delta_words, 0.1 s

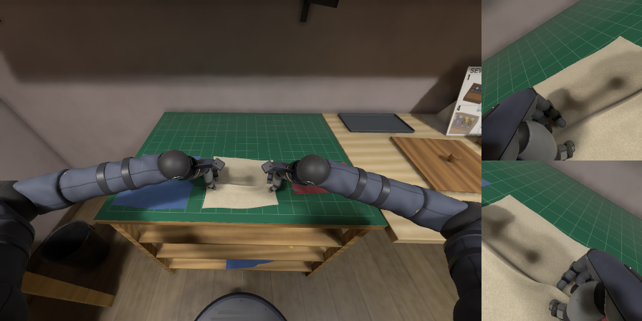R 105 490 364, -23 97 -4, -7 3 100, 7, tips 15 31 124, 16 62 124, 7 43 72, -10 40 64, -21 39 58. L -92 487 374, 20 98 -5, -12 -3 -99, 11, tips 15 -29 124, 15 -66 125, 7 -43 69, -10 -41 61, -21 -40 55. Base. Head 0 45. Camera 1304, 0 71 71, 100 0 0

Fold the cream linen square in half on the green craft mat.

R down 2 away 1 tipaway 0 close 7t501513497i501491498m500500498r500501498l500501498 L up 2 away 4 tipnear 2 open 6t500506501i500494501m500501503r500500501l500500502 B500500500 E501500
